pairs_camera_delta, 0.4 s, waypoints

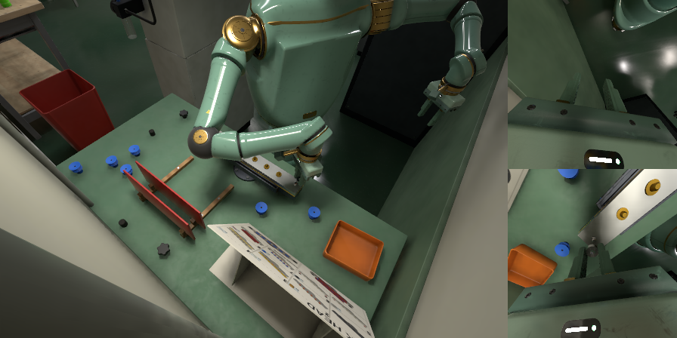R 151 31 826, -3 59 80, -37 -75 54, 21. L 632 -188 922, -2 59 81, -31 -77 55, 42. Base. Camera 1657, 2 -58 -81

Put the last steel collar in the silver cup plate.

R: position x=-5 y=+3 z=+6 grip=-21 | L: position x=+0 y=+0 z=+0 | base forward=+0 left=+0 turn_left=+0.0
